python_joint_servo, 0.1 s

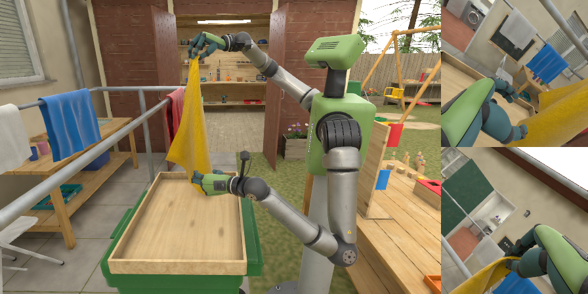R joints 123 22 -82 91 61 -43 49, 572 106 1481, 62 42 -66, 45 51 74, 0, tips 15 36 126, 25 50 125, 4 52 126, -10 43 56, -22 42 50. L joints -9 18 22 133 53 -51 62, 482 264 1080, 56 -81 -20, -82 -57 -1, 52, tips 15 -13 124, 24 -80 125, 6 -80 125, -10 -40 66, -22 -39 59. Camera 217 979 1473, 26 -90 -36, -96 -27 -1
right.servo_j([2.141, 0.384, -1.423, 1.594, 1.067, -0.755, 0.859])
right.gripper.move(0.000)
right.move_thumb(0.015, 0.036, 0.126)
right.move_index(0.025, 0.050, 0.125)
right.move_middle(0.004, 0.052, 0.126)
right.move_ring(-0.010, 0.043, 0.056)
right.move_little(-0.022, 0.042, 0.050)
left.servo_j([-0.155, 0.319, 0.380, 2.328, 0.925, -0.894, 1.081])
left.gripper.move(0.052)
left.move_thumb(0.015, -0.013, 0.124)
left.move_index(0.024, -0.080, 0.125)
left.move_middle(0.006, -0.080, 0.125)
left.move_ring(-0.010, -0.040, 0.066)
left.move_little(-0.022, -0.039, 0.059)

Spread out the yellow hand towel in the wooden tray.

right.servo_j([2.135, 0.406, -1.425, 1.559, 1.262, -0.644, 0.550])
right.move_thumb(0.017, 0.061, 0.116)
right.move_index(0.021, 0.039, 0.122)
right.move_middle(0.005, 0.041, 0.120)
right.move_little(-0.021, 0.042, 0.050)
left.move_index(0.024, -0.081, 0.126)
left.move_middle(0.006, -0.080, 0.126)
left.move_little(-0.021, -0.039, 0.059)
